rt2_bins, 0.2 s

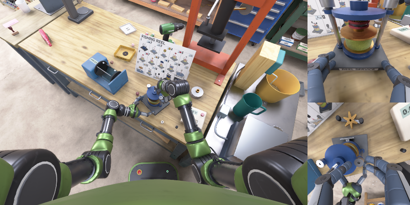R 523 -57 1048, 11 8 -99, -78 -61 -14, 32, tips 0 -25 146, 12 24 146, -12 24 146. L 527 32 934, 56 -70 -45, -80 -60 -7, 109, tips 0 64 145, 12 -63 147, -12 -63 146. Base. Camera 93 -2 1802, 46 -1 -89, -2 -100 0

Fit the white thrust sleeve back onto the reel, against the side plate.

0 121 127 135 127 130 142 191 128 128 128 128 128 128 128 128 128 128 128 128 128 128 128 34 128 128 128 128 128 128 128 128 128 128 128 128
